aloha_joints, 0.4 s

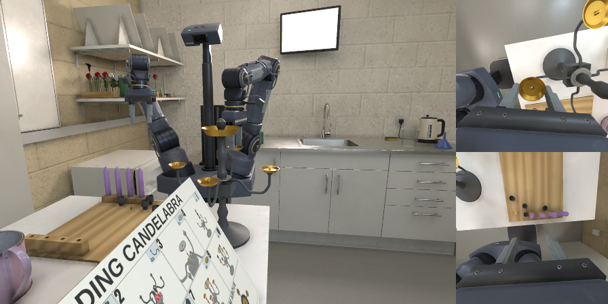R joints -37 -11 -7 104 -22 92 30, 302 -197 1243, 12 1 -99, 0 -100 -1, 60. L joints -28 9 -14 97 -18 80 94, 398 196 1165, 0 0 -100, 97 -26 0, 53. Torso joints 573. Base. Camera 1299 324 1330, -97 -16 -20, -17 99 -1
[-0.488, 0.157, -0.238, 1.700, -0.308, 1.390, 1.635, 0.48, -0.652, -0.200, -0.115, 1.807, -0.375, 1.605, 0.519, 0.54, 0.573, 0.000, 0.000, 0.000]

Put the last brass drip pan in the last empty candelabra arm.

[-0.500, 0.162, -0.230, 1.719, -0.307, 1.373, 1.660, 0.39, -0.652, -0.200, -0.115, 1.807, -0.375, 1.604, 0.519, 0.54, 0.573, 0.000, 0.000, 0.000]
